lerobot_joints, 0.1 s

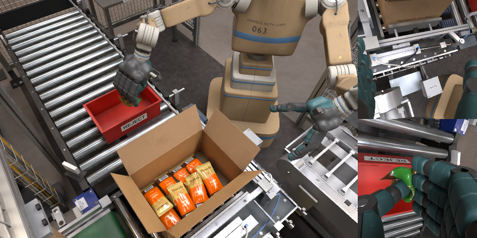R joints 36 71 95 52 -100 41, 599 -585 246, 36 -29 -89, 76 -46 46, 1, tips 0 -25 178, 43 1 182, 14 1 182, -14 1 182, -43 1 182. L joints 70 18 69 61 -105 67, 701 33 268, 9 -65 -76, -85 -45 28, 156, tips 0 97 180, 43 -93 183, 14 -93 183, -14 -93 183, -43 -93 183. Torso joints 278. Camera 1286 -277 1054, -59 -9 -80, -14 99 0
{"right_j1.pos": 35.9, "right_j2.pos": 71.3, "right_j3.pos": 94.9, "right_j4.pos": 52.5, "right_j5.pos": -99.9, "right_j6.pos": 41.1, "right_grip.pos": 0, "right_thumb_x.pos": 0.0, "right_thumb_y.pos": -25.1, "right_thumb_z.pos": 178.2, "right_index_x.pos": 42.7, "right_index_y.pos": 1.5, "right_index_z.pos": 182.4, "right_middle_x.pos": 14.2, "right_middle_y.pos": 1.5, "right_middle_z.pos": 182.5, "right_ring_x.pos": -14.2, "right_ring_y.pos": 1.5, "right_ring_z.pos": 182.5, "right_little_x.pos": -42.7, "right_little_y.pos": 1.4, "right_little_z.pos": 182.4, "left_j1.pos": 69.6, "left_j2.pos": 18.1, "left_j3.pos": 69.3, "left_j4.pos": 60.8, "left_j5.pos": -105.1, "left_j6.pos": 67.4, "left_grip.pos": 100, "left_thumb_x.pos": 0.0, "left_thumb_y.pos": 96.6, "left_thumb_z.pos": 180.2, "left_index_x.pos": 42.7, "left_index_y.pos": -93.4, "left_index_z.pos": 183.4, "left_middle_x.pos": 14.2, "left_middle_y.pos": -93.4, "left_middle_z.pos": 183.4, "left_ring_x.pos": -14.2, "left_ring_y.pos": -93.4, "left_ring_z.pos": 183.4, "left_little_x.pos": -42.7, "left_little_y.pos": -93.4, "left_little_z.pos": 183.4, "t1.pos": 278.4}

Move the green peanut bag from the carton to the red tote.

{"right_j1.pos": 29.0, "right_j2.pos": 74.8, "right_j3.pos": 93.1, "right_j4.pos": 57.2, "right_j5.pos": -95.2, "right_j6.pos": 38.3, "right_grip.pos": 0, "right_thumb_x.pos": 0.0, "right_thumb_y.pos": -15.7, "right_thumb_z.pos": 175.2, "right_index_x.pos": 42.7, "right_index_y.pos": -2.7, "right_index_z.pos": 180.9, "right_middle_x.pos": 14.2, "right_middle_y.pos": -2.7, "right_middle_z.pos": 180.9, "right_ring_x.pos": -14.2, "right_ring_y.pos": -2.7, "right_ring_z.pos": 181.0, "right_little_x.pos": -42.7, "right_little_y.pos": -2.7, "right_little_z.pos": 180.9, "left_j1.pos": 69.6, "left_j2.pos": 18.1, "left_j3.pos": 69.3, "left_j4.pos": 60.7, "left_j5.pos": -105.1, "left_j6.pos": 67.4, "left_grip.pos": 100, "left_thumb_x.pos": 0.0, "left_thumb_y.pos": 96.6, "left_thumb_z.pos": 180.2, "left_index_x.pos": 42.7, "left_index_y.pos": -93.4, "left_index_z.pos": 183.4, "left_middle_x.pos": 14.2, "left_middle_y.pos": -93.4, "left_middle_z.pos": 183.4, "left_ring_x.pos": -14.2, "left_ring_y.pos": -93.4, "left_ring_z.pos": 183.4, "left_little_x.pos": -42.7, "left_little_y.pos": -93.4, "left_little_z.pos": 183.4, "t1.pos": 278.4}
